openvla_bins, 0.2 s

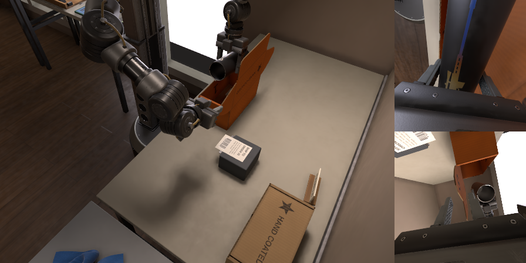R 55 -82 918, 52 -28 80, -81 -45 37, 34. L 122 -255 1092, -8 79 61, 81 41 -42, 74. Base. Camera 884, 1 -65 -76

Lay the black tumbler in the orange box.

128 128 128 128 128 128 79 138 142 153 143 133 123 157 128 128 128
